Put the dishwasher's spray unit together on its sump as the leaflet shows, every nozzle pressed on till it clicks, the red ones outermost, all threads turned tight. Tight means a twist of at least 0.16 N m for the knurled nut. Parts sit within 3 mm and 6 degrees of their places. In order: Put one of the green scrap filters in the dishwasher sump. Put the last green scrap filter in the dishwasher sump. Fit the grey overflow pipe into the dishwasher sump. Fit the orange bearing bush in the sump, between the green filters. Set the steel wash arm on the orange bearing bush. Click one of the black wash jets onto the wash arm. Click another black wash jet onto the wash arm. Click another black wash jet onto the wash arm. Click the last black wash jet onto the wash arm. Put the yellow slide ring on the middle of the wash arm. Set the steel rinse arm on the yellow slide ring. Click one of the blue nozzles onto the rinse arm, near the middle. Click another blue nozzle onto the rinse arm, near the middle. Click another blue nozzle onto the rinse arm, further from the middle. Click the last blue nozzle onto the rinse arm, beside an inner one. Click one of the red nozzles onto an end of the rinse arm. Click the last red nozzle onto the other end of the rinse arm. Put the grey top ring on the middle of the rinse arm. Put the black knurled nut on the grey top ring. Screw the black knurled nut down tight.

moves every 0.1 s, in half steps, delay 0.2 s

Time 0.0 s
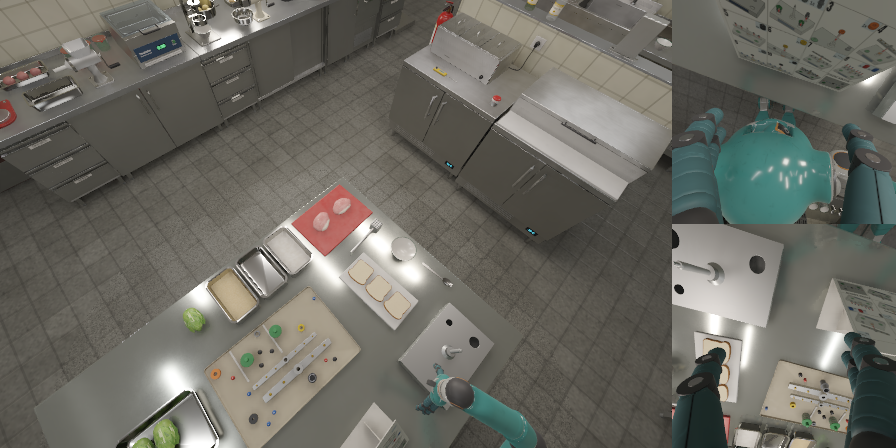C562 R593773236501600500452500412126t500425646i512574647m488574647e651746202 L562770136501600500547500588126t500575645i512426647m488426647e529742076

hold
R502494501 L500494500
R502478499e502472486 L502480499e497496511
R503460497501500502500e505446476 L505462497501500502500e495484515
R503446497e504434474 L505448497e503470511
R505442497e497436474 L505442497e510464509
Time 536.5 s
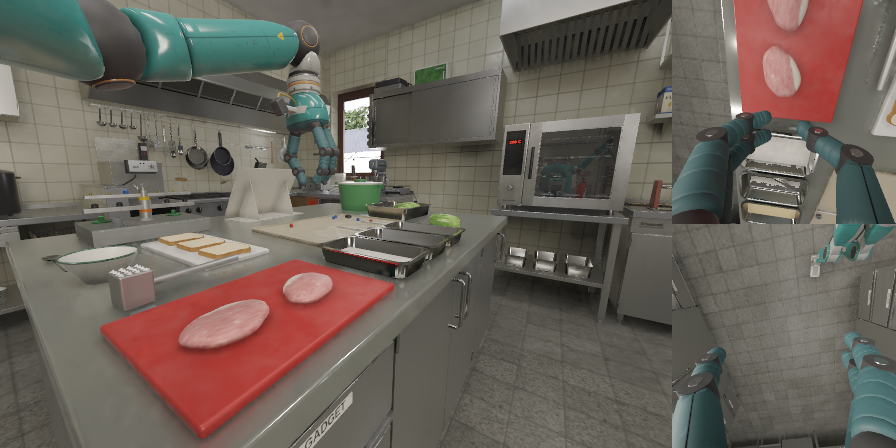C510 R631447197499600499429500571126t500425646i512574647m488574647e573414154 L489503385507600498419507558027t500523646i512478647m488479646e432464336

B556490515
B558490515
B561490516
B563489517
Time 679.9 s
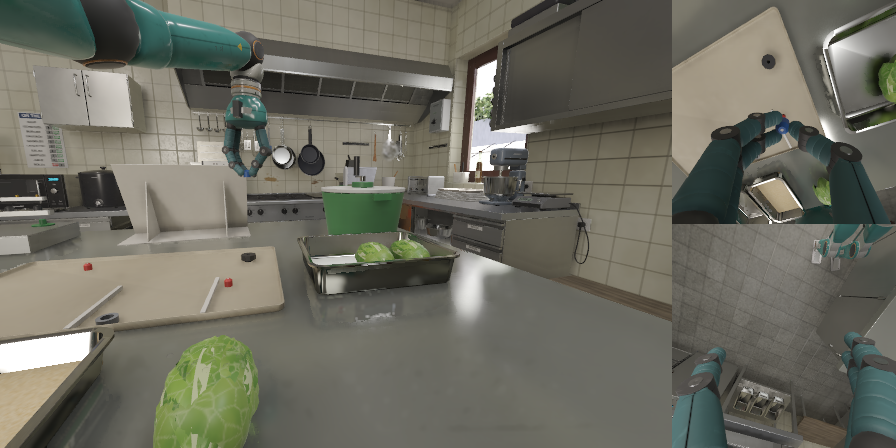C510 R628445192499600499430500572126t500425646i512574647m488574647e572412153 L451496403495600501597505477005t500513646i512490647m488491646e431457334

B470501487
Lt500495498i500505498m500503499 B467501486
B463501484
B460501483
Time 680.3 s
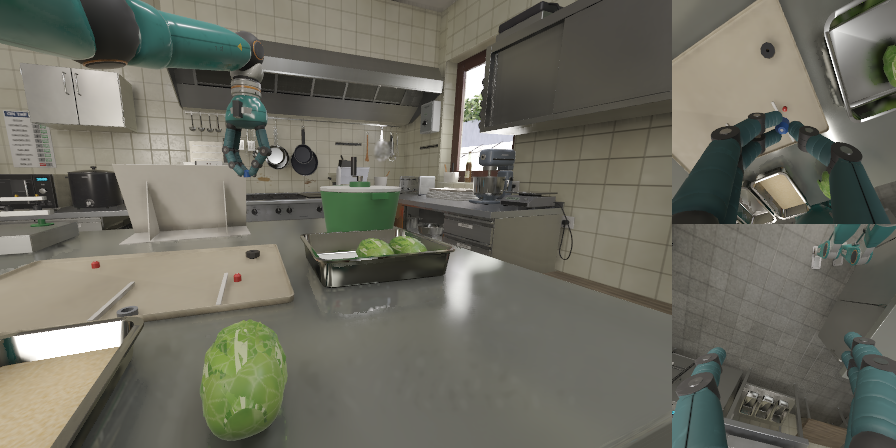C510 R630445191499600499430500571126t500425646i512574647m488574647e573413150 L453497402495600501597505477005t500513646i512490647m488490647e433457333

B457501482
B453501481
B450502479
B448502478
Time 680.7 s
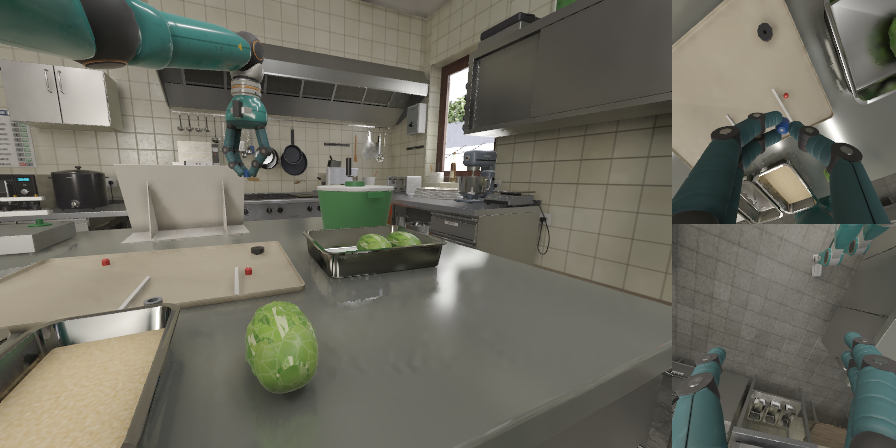C510 R623448193499600499430500572126t500425646i512574647m488574647e569415155 L447499404495600501597505477006t500513646i512490647m488490647e427460336

B446502477
B443502476
B440502475
B438502474
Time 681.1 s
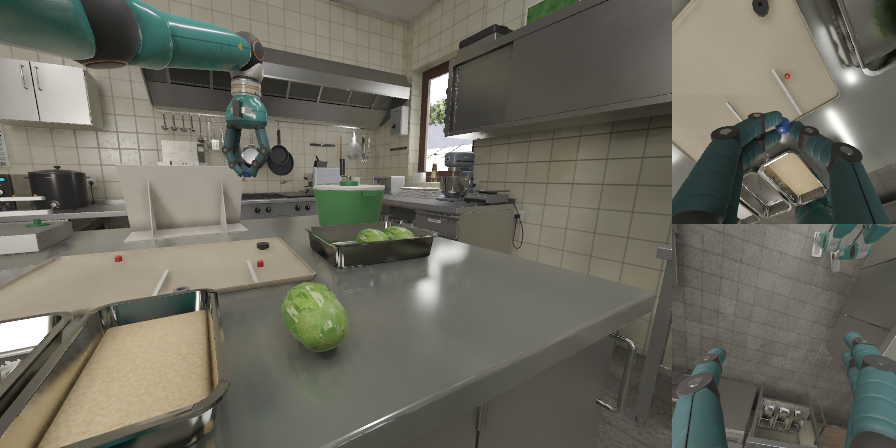C510 R625446190499600499431500572126t500425646i512574647m488574647e570412153 L450497403495600501597505476006t500513646i512490647m488490647e430457336

B436503473
B435503472
B433503472
B431503471
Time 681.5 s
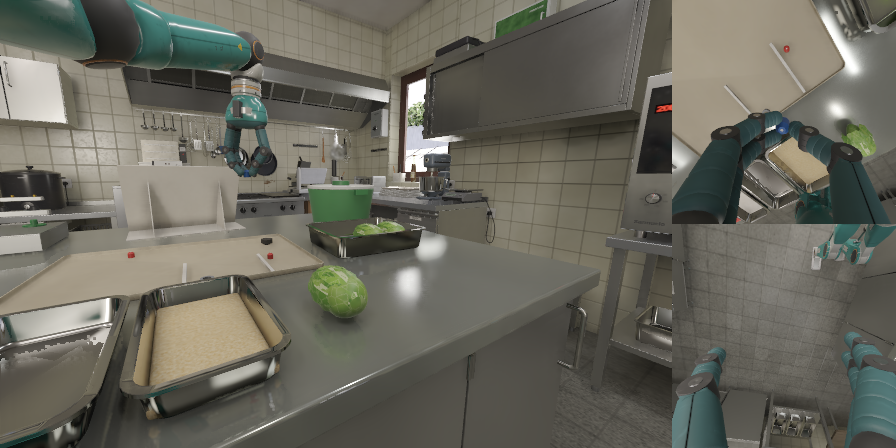C510 R631445190499600499430500571126t500425646i512574647m488574647e578412153 L453496401495600501597505477006t500513646i512490647m488490647e435456333

B429503470
B427503469
B426503469
B426503469
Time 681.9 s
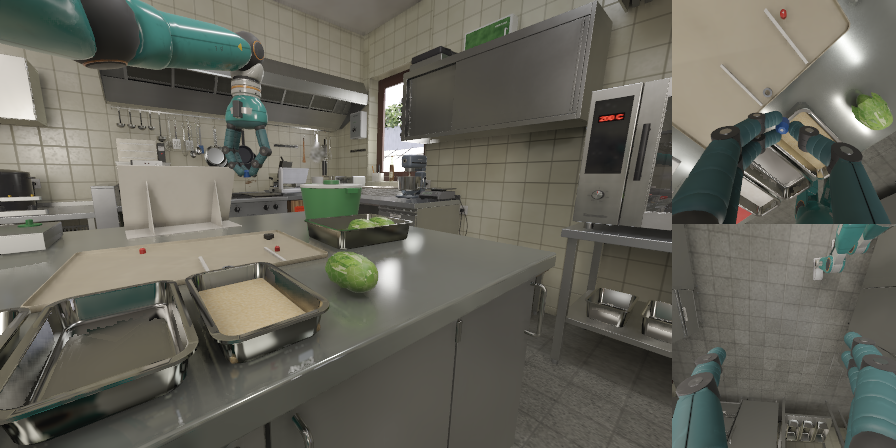C510 R630446193499600499429500571126t500425646i512574647m488574647e573413152 L450497402495600501597505478006t500513646i512490647m488490647e431457332

B425503469
B425503468
B424503468
B424503468
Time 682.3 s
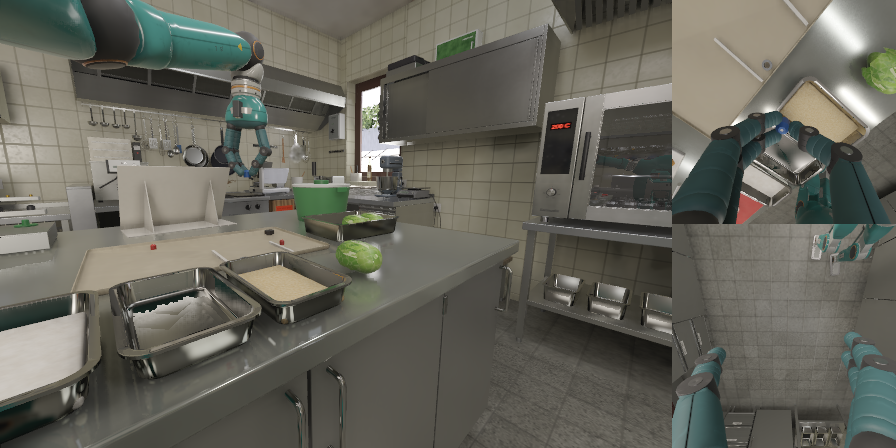C510 R622444193499600499431500572126t500425646i512574647m488574647e569411156 L447495405495600501597505476006t500513646i512490647m488490647e428456338

B423503468
B423504467
B424504467
B425503468
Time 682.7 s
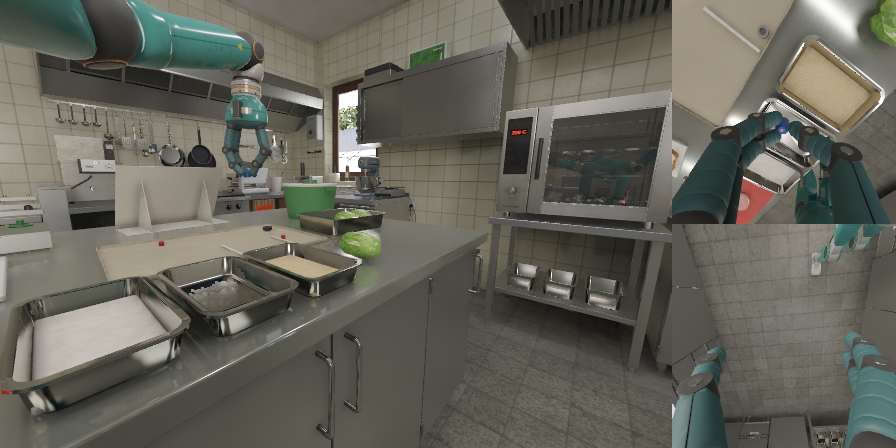C510 R630447191499600499430500571126t500425646i512574647m488574647e577414154 L452498401495600501597505477006t500513646i512490647m488490647e433458334

B425503469
B425503469
B426503469
B428503469
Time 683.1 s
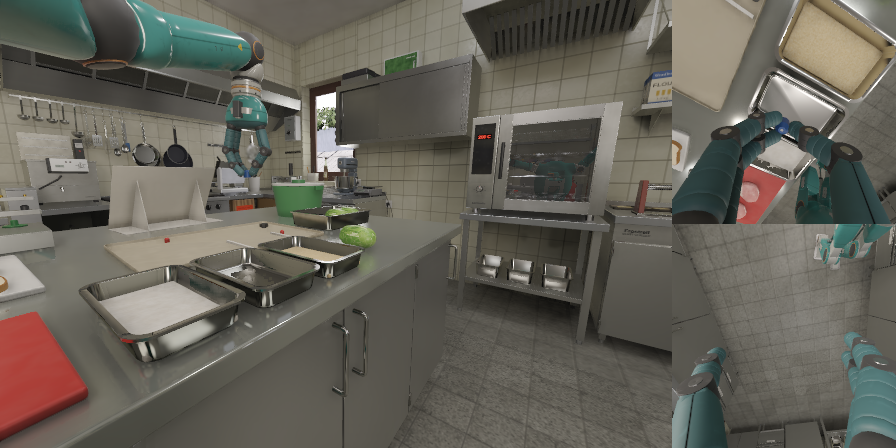C510 R626446191499600499430500571126t500425646i512574647m488574647e573413154 L448497401495600501597505477006t500513646i512490647m488490647e430457334

B429503470
B430503471
B432503471
B434502472
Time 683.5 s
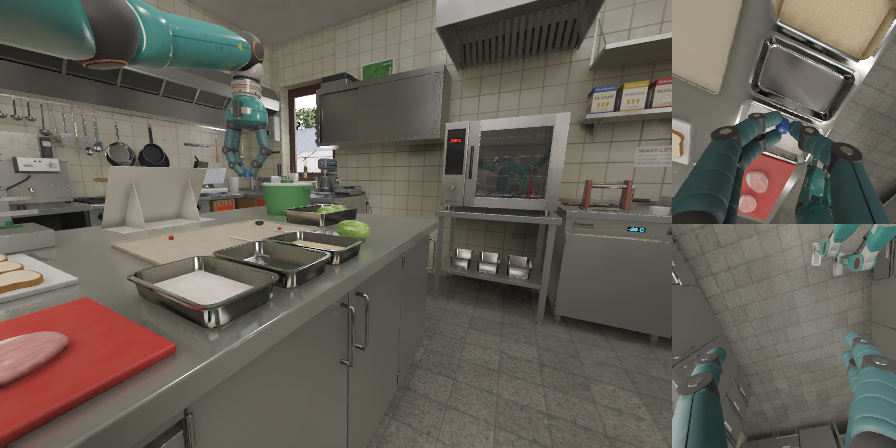C509 R624442192499600499429500571126t500425646i512574647m488574647e571409154 L445493401495600501597505478006t500513646i512490647m488490647e427453334

B436502473
B437502474
B440502475
B442502476
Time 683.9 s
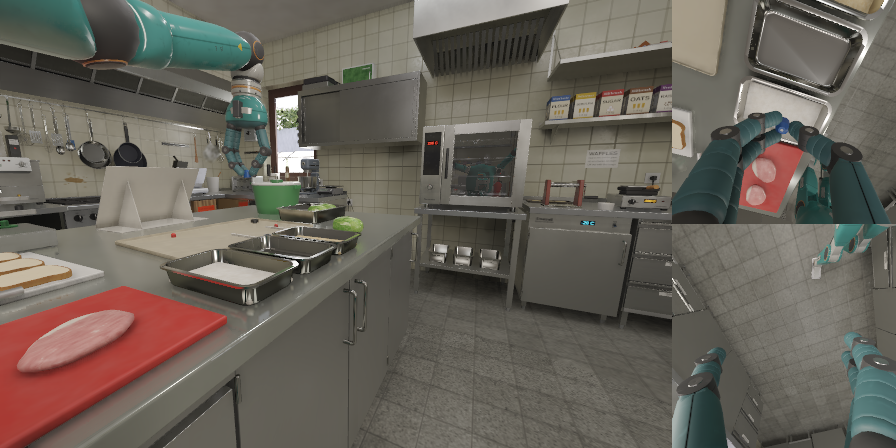C510 R627446191499600499430500572126t500425646i512574647m488574647e574413154 L451497403495600502597505476006t500513646i512490647m488490647e432457335

B445502476
B448502477
B450502479
B453502481
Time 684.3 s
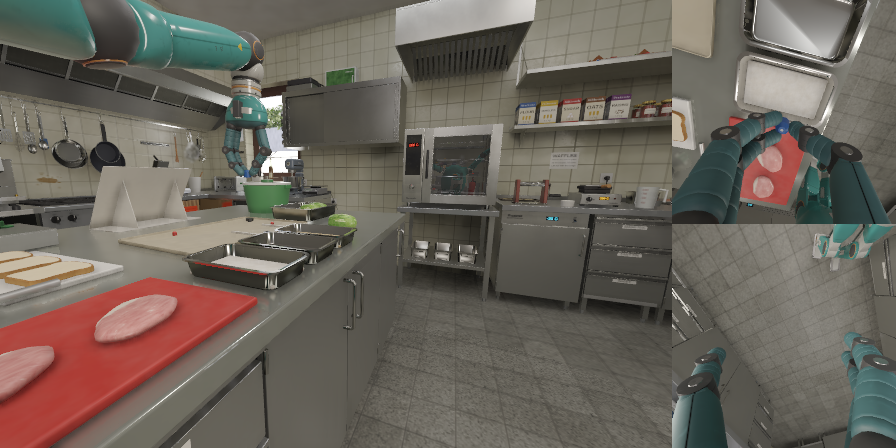C510 R627446192499600499430500572126t500425646i512574647m488574647e573413154 L450497403495600502597505477006t500513646i512490647m488490647e431457335

B456501482
B459501483
B462501484
B466501485
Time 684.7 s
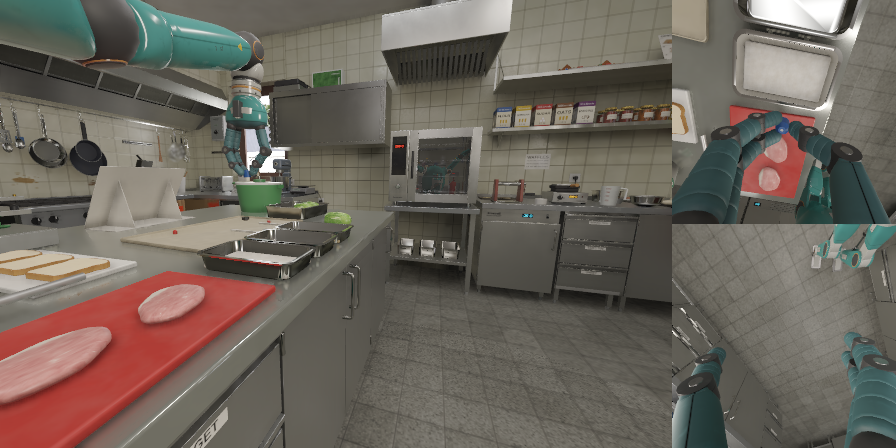C510 R629445194499600499429500571126t500425646i512574647m488574647e575412155 L449496403495600501597505478006t500513646i512490647m488490647e431457335

B470501487
B473501489
B476500490
B479500491
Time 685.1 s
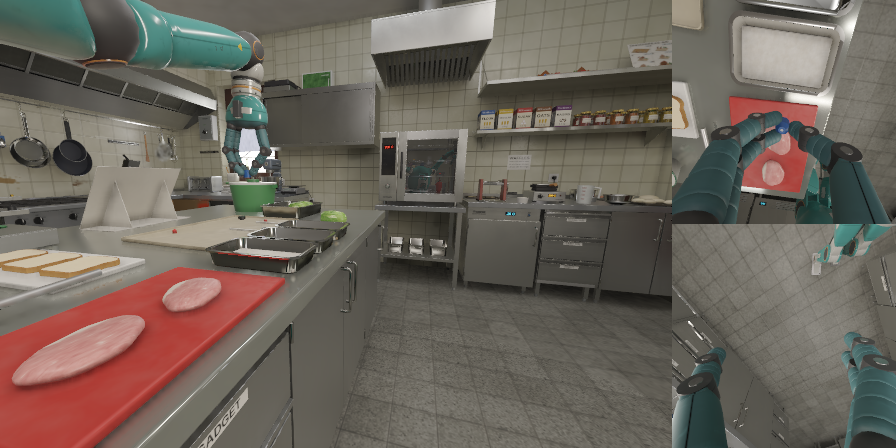C509 R628446191499600499431500573126t500425646i512574647m488574647e572413153 L454497405495600502597505475006t500513646i512490647m488490647e434457337

B483500493
B486500494
B490500496
B494501497
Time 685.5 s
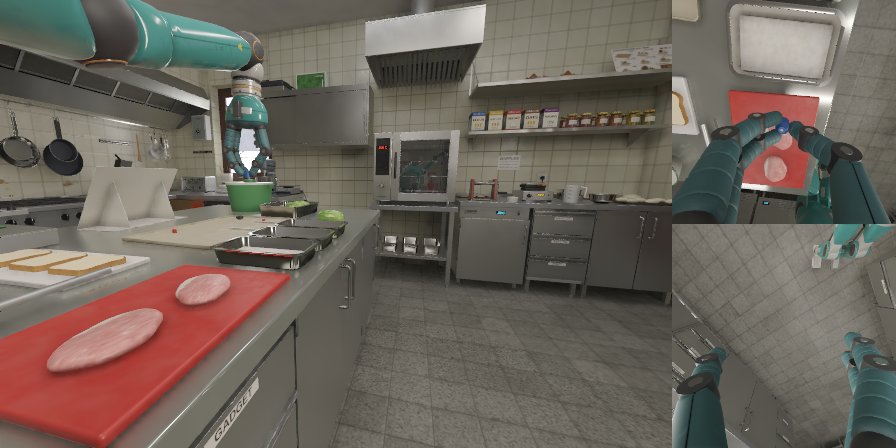C510 R630444199499600499430500571126t500425646i512574647m488574647e575411159 L452495409495600502597505477006t500513646i512490647m488490647e433455340

hold
hold
B499502500
B497504500
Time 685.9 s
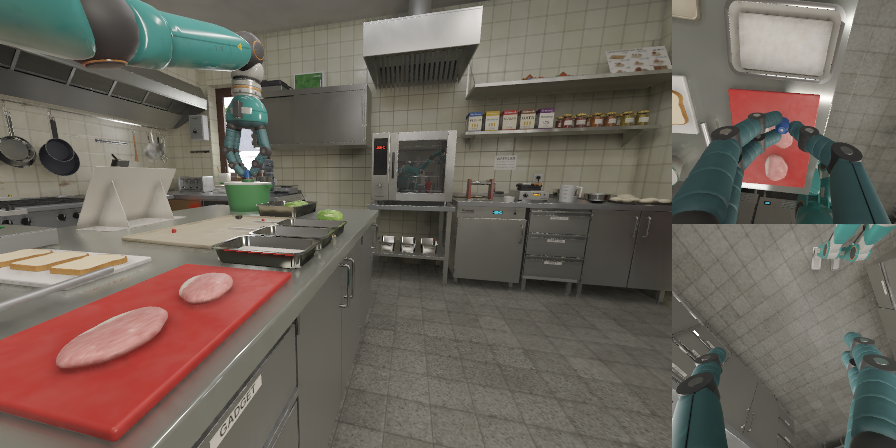C511 R629448193499600499430500571126t500425646i512574647m488574647e573415153 L452499404495600502597505477006t500513646i512490647m488490647e432459334

B496505500
B495507499
B494509499
B493510499
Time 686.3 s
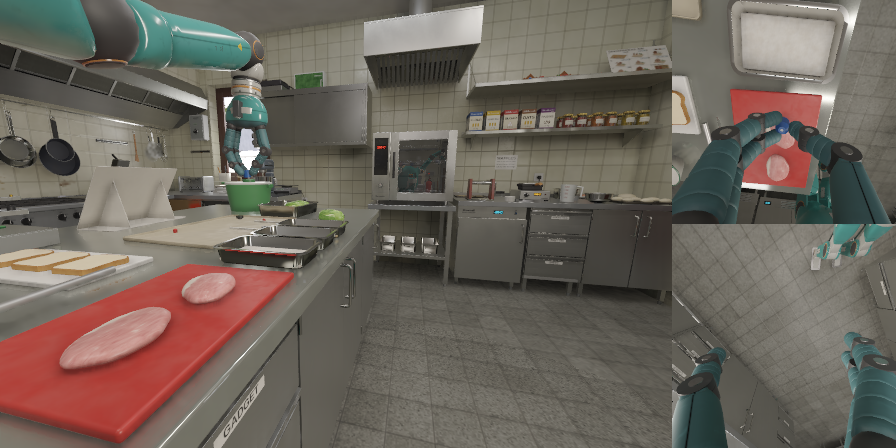C510 R630446197499600499429500570126t500425646i512574647m488574647e574413155 L448497404495600501598505479006t500513646i512490647m488490647e430457334

B492512499
B491513498
B490515498
B489516498
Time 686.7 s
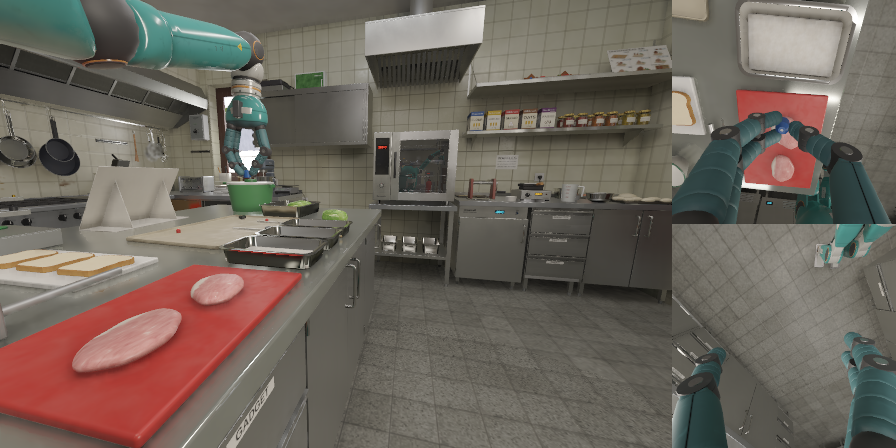C510 R633446197499600499429500571126t500425646i512574647m488574647e576413156 L453497406495600501597505478006t500513646i512490647m488490647e434457336

B489518499
B488519498
B486520498
B485522498
